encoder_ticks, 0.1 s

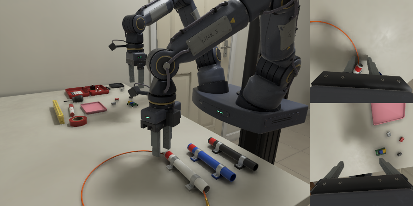R joints -30 39 -14 83 -11 65 24, 508 -76 132, 0 0 -100, 0 -100 0, 110. L joints 13 45 11 80 -33 58 -48, 553 273 25, 0 0 -100, -88 -48 0, 36. Torso joints 454. Camera 751 702 305, -37 -88 -31, -92 39 -1
1707,2496,1887,2993,1922,2791,2317,110,2193,2555,2171,2959,1676,2713,1500,36,454

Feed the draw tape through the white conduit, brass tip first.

1707,2496,1887,2993,1921,2791,2317,110,2186,2543,2170,2955,1685,2730,1515,36,454
